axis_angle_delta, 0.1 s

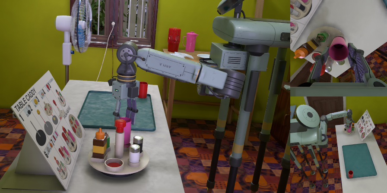R 609 336 948, 0 0 -100, -72 -69 0, 52. Base. Camera 606 1415 1401, -6 -95 -31, -100 4 7

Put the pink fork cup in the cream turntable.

position: -0.1 0.0 -1.1; gripper: 4.3
base: 0.0 0.0 0.0
